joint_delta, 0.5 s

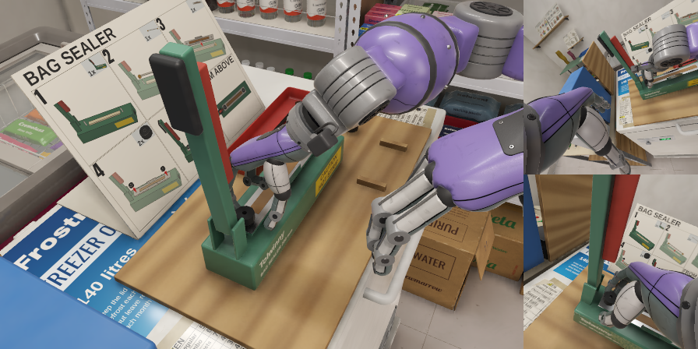R joints 129 28 -84 83 60 -77 81, 682 -70 106, 9 23 -97, 94 -33 1, 40, tips 17 22 124, 26 76 126, 7 79 127, -10 40 66. L joints 138 35 -56 111 78 -115 67, 482 106 273, 0 0 -100, -100 0 0, 96, tips 15 12 123, 21 -106 124, 4 -106 125, -13 -107 122. Torso joints 305. Camera 588 359 556, 14 -74 -66, -99 -13 -6

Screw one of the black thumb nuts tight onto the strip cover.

R477511538424591594239494t498499500i496494499m499492499r500500500 L502497499500501498503500
